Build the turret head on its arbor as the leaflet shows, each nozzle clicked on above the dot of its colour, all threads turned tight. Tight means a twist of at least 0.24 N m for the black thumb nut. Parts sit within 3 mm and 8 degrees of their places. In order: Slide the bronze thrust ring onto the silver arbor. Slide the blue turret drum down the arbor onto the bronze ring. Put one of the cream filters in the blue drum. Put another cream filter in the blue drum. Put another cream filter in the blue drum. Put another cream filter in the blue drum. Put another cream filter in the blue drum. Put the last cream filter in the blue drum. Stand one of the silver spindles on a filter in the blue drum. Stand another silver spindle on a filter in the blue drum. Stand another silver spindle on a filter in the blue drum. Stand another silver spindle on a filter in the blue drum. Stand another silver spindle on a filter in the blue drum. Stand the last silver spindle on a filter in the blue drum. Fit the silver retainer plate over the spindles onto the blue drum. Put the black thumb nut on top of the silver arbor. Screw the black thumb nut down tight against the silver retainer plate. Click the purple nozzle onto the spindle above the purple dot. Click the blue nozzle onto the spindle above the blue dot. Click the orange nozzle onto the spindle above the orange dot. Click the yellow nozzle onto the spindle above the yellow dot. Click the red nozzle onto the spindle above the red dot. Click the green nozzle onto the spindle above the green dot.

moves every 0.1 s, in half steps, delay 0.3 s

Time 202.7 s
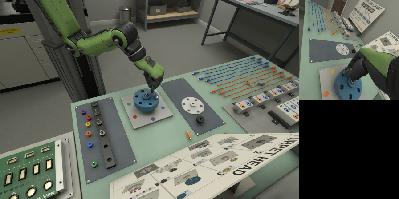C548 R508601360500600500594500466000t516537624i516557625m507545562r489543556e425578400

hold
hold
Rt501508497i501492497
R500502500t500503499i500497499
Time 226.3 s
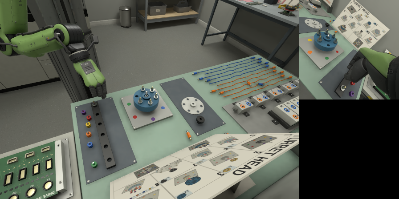C548 R453603348500600500563500423007t515531624i515563625m507543573r490541566e366569383

R495516501500498500500
R499506502
hold
hold
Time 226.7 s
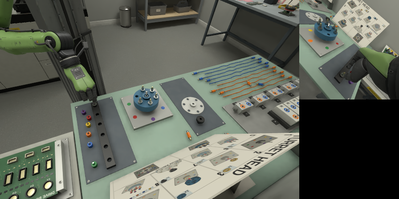C548 R447609349500600500565500424008t515531624i515563625m506543574r490541566e358564382

hold
hold
R502516501500496500500t500498500i499502500
R503532502500494500500
R502536501500494500500
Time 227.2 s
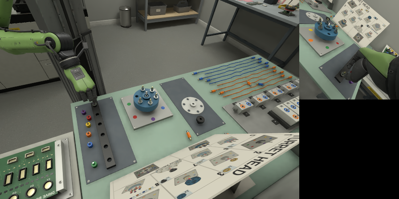C548 R447609349500600500565500424008t515531624i515563625m506543574r490541566e358564383

R502526501500496500500
R500516500
R500506500500498500500
hold
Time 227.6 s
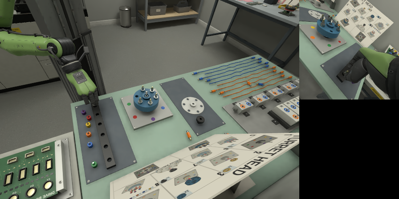C548 R447615349500600500568500426010t515529624i515565625m506543574r490541566e359566386

hold
Rt500504500i500497500
Rt500505500i500496500
hold
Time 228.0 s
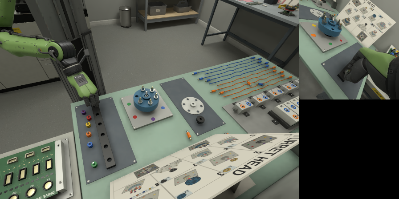C548 R447616349500600500569500427011t515529624i515565625m506543574r490541566e358566386

Rt500504500i500496500
Rt500503500i500496500
Rt500503500i500496500
Rt500504500i500496500
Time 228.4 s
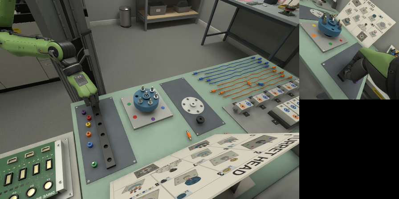C548 R447616349500600500569500427003t515534624i515561625m506543574r490541566e358566386

Rt500499500i500498500
Rt501504499i501496499
Rt501508497i501492497m500500497r500500497
R500496500t502512496i502490496
R502476501500504500500t501511496m500500497r500500497
